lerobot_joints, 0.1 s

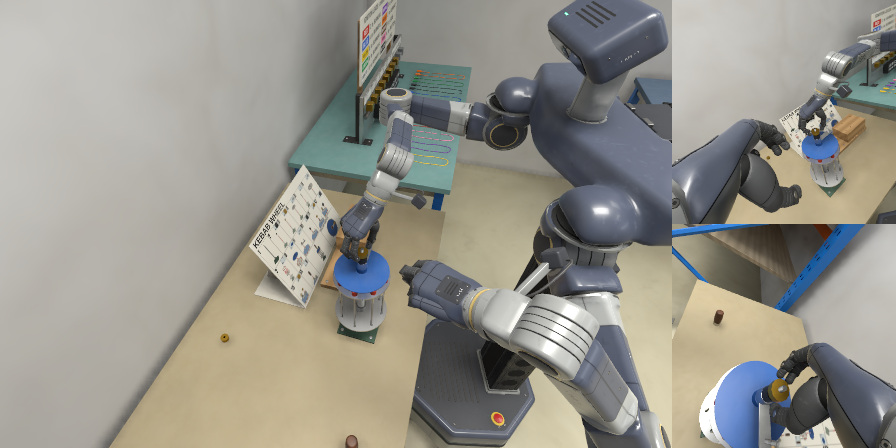R joints 20 89 -86 102 65 -65 42, 451 58 1069, 0 0 -100, 72 70 0, 34, tips 14 22 123, 24 71 125, 5 71 124, -10 43 56, -22 42 51. L joints 90 71 -40 108 120 -96 -4, 333 291 1237, 0 -42 -91, -79 55 -25, 50, tips 14 -14 124, 24 -79 126, 6 -80 125, -10 -40 66, -21 -39 60. Torso joints 645. Base. Camera 460 647 1753, 6 -71 -71, -100 -5 -4
{"right_j1.pos": 19.8, "right_j2.pos": 88.5, "right_j3.pos": -86.3, "right_j4.pos": 101.8, "right_j5.pos": 65.1, "right_j6.pos": -65.4, "right_j7.pos": 42.2, "right_grip.pos": 36, "right_thumb_x.pos": 13.7, "right_thumb_y.pos": 21.9, "right_thumb_z.pos": 123.4, "right_index_x.pos": 23.7, "right_index_y.pos": 71.3, "right_index_z.pos": 124.8, "right_middle_x.pos": 5.3, "right_middle_y.pos": 70.9, "right_middle_z.pos": 124.2, "right_ring_x.pos": -10.1, "right_ring_y.pos": 42.8, "right_ring_z.pos": 55.9, "right_little_x.pos": -21.8, "right_little_y.pos": 41.5, "right_little_z.pos": 50.7, "left_j1.pos": 89.6, "left_j2.pos": 71.2, "left_j3.pos": -40.3, "left_j4.pos": 108.1, "left_j5.pos": 120.4, "left_j6.pos": -96.4, "left_j7.pos": -3.9, "left_grip.pos": 52, "left_thumb_x.pos": 14.4, "left_thumb_y.pos": -14.2, "left_thumb_z.pos": 124.3, "left_index_x.pos": 23.8, "left_index_y.pos": -79.5, "left_index_z.pos": 125.5, "left_middle_x.pos": 6.0, "left_middle_y.pos": -79.5, "left_middle_z.pos": 125.1, "left_ring_x.pos": -10.0, "left_ring_y.pos": -40.3, "left_ring_z.pos": 65.9, "left_little_x.pos": -21.4, "left_little_y.pos": -38.8, "left_little_z.pos": 59.7, "t1.pos": 644.6, "forward.pos": 0.0, "left.pos": 0.0, "turn_left.pos": 0.0}

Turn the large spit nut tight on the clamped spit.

{"right_j1.pos": 22.4, "right_j2.pos": 85.5, "right_j3.pos": -83.4, "right_j4.pos": 96.0, "right_j5.pos": 81.0, "right_j6.pos": -60.3, "right_j7.pos": 8.8, "right_grip.pos": 38, "right_thumb_x.pos": 14.8, "right_thumb_y.pos": 20.9, "right_thumb_z.pos": 124.4, "right_index_x.pos": 23.7, "right_index_y.pos": 71.9, "right_index_z.pos": 124.8, "right_middle_x.pos": 5.8, "right_middle_y.pos": 72.5, "right_middle_z.pos": 124.6, "right_ring_x.pos": -10.1, "right_ring_y.pos": 40.7, "right_ring_z.pos": 60.6, "right_little_x.pos": -21.3, "right_little_y.pos": 39.9, "right_little_z.pos": 55.4, "left_j1.pos": 89.6, "left_j2.pos": 71.3, "left_j3.pos": -40.2, "left_j4.pos": 108.0, "left_j5.pos": 120.4, "left_j6.pos": -96.5, "left_j7.pos": -3.9, "left_grip.pos": 52, "left_thumb_x.pos": 14.5, "left_thumb_y.pos": -14.2, "left_thumb_z.pos": 124.3, "left_index_x.pos": 23.5, "left_index_y.pos": -79.9, "left_index_z.pos": 125.5, "left_middle_x.pos": 5.9, "left_middle_y.pos": -79.6, "left_middle_z.pos": 125.0, "left_ring_x.pos": -10.1, "left_ring_y.pos": -40.4, "left_ring_z.pos": 66.0, "left_little_x.pos": -20.8, "left_little_y.pos": -39.1, "left_little_z.pos": 59.0, "t1.pos": 644.6, "forward.pos": 0.0, "left.pos": 0.1, "turn_left.pos": 0.0}
